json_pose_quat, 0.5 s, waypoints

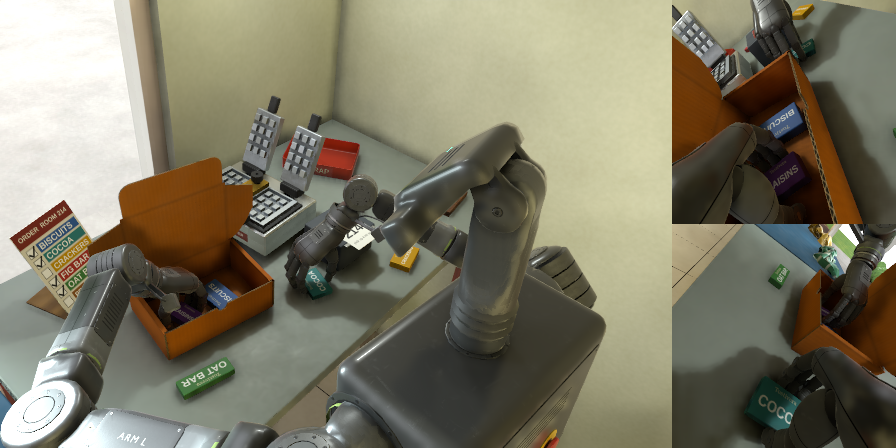R 471 -188 15, 0 0 -100, 20 98 0, 48, tips 15 12 125, 21 74 126, 4 76 125, -13 74 122, -28 72 109. L 556 74 18, 0 0 -100, -19 98 0, 53, tips 15 -13 124, 21 -81 125, 4 -80 125, -13 -81 122, -28 -83 110. Base. Camera -142 413 870, 53 -57 -63, -68 -73 8
{"right": {"position": [0.471, -0.188, 0.015], "rotation": [0.001, 0.099, 0.995, 0.002], "gripper": 0.048, "thumb": [0.015, 0.012, 0.125], "index": [0.021, 0.074, 0.126], "middle": [0.004, 0.076, 0.125], "ring": [-0.013, 0.074, 0.122], "little": [-0.028, 0.072, 0.109]}, "left": {"position": [0.556, 0.074, 0.018], "rotation": [0.000, -0.093, 0.996, -0.001], "gripper": 0.053, "thumb": [0.015, -0.013, 0.124], "index": [0.021, -0.081, 0.125], "middle": [0.004, -0.080, 0.125], "ring": [-0.013, -0.081, 0.122], "little": [-0.028, -0.083, 0.110]}, "base": [0.000, 0.000, 0.000]}

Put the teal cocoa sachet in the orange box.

{"right": {"position": [0.471, -0.189, 0.021], "rotation": [0.000, 0.099, 0.995, -0.001], "gripper": 0.030, "thumb": [0.016, 0.028, 0.123], "index": [0.020, 0.066, 0.123], "middle": [0.004, 0.071, 0.124], "ring": [-0.013, 0.071, 0.122], "little": [-0.028, 0.071, 0.109]}, "left": {"position": [0.555, 0.075, 0.026], "rotation": [0.000, -0.093, 0.996, 0.000], "gripper": 0.051, "index": [0.021, -0.079, 0.125]}}
